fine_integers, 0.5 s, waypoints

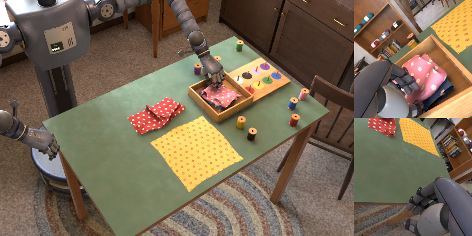R 518 -267 115, 2 3 -100, 52 85 4, 11, tips 15 34 124, 21 60 125, 4 60 125, -12 61 121, -27 63 109. L 540 505 52, 29 0 -96, -96 0 -29, 20, tips 15 -30 124, 21 -66 125, 4 -66 125, -12 -66 121, -28 -68 110. Base. Camera 1464 -439 1310, -51 42 -75, 59 81 4
51815,-26680,11539,8524,30157,561,1117,1482,3378,12429,2112,6005,12530,429,5987,12532,-1209,6140,12127,-2716,6311,10933,53979,50478,5167,-20614,20685,-3017,2038,1506,-3035,12390,2093,-6583,12508,392,-6563,12503,-1232,-6578,12144,-2796,-6797,10954,0,0,0

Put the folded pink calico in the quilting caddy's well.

51738,-26700,11570,8521,30150,570,1122,1487,3355,12434,2093,6070,12551,431,6005,12540,-1211,6134,12130,-2706,6308,10934,52179,49376,8821,-21271,21333,-1803,2621,1508,-2526,12495,2111,-6568,12490,386,-6630,12526,-1230,-6584,12142,-2789,-6804,10952,10,1,1
